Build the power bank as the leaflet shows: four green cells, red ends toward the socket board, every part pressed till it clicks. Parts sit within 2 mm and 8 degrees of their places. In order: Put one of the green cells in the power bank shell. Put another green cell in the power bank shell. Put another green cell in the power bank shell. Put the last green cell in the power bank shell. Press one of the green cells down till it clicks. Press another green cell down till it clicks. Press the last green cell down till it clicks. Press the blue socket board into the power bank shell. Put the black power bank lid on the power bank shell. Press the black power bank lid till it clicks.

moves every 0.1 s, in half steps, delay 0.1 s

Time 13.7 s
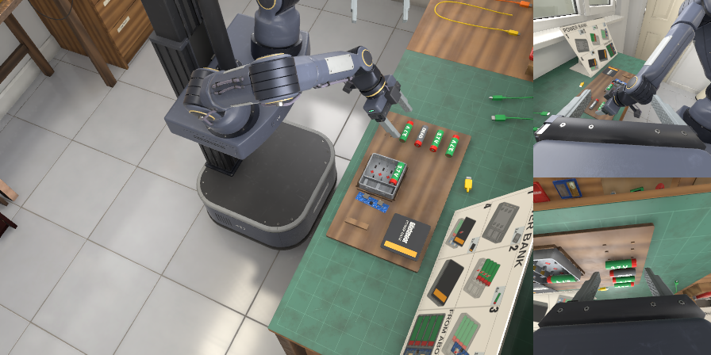C559 R549805461553581474545500589080e474712431 L534743494490542410400496509110e480688587

R498500500
R498510500500500500500
R500518498
R500522498
R500520498
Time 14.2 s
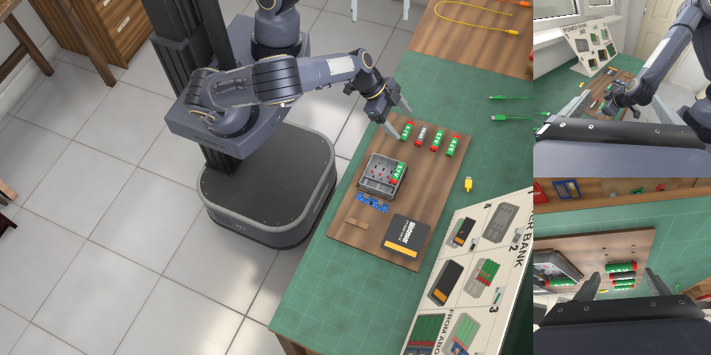C559 R549808461552581474545500589080e475713431 L535743494490542410400496509110e480688587

R498520498498498500500
R498520498
R498514500500500500500
R498508500500500500460
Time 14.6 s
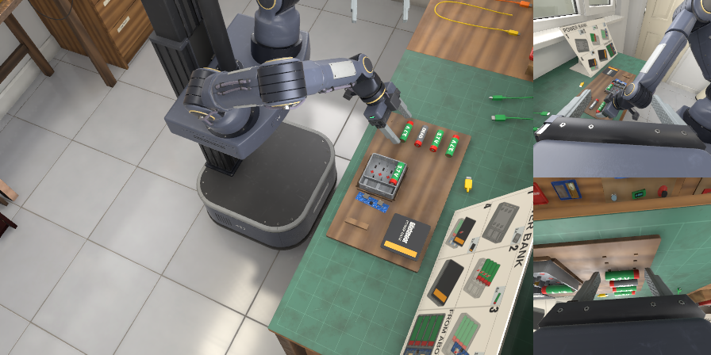C559 R549812461552581474545500590080e477715431 L535743494490542410400496509110e480688587

R498504500500500500460
R498502500500500500460
R498500500500500500460
R498500500500500498460
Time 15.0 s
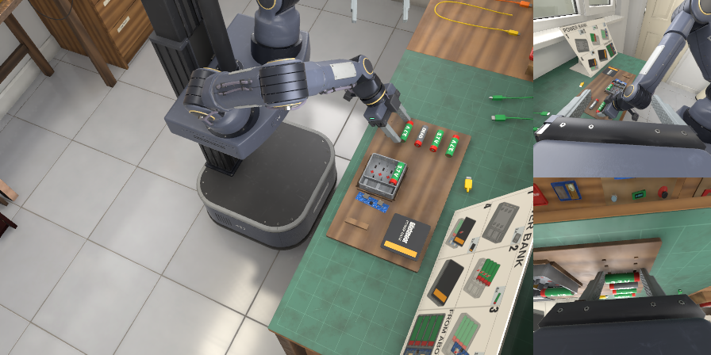C559 R549813461552581474545500589064e478716431 L534743494490542410400496509110e480688587

R498500500500500498490
R498498500500500500490
R498498500500500502490
hold
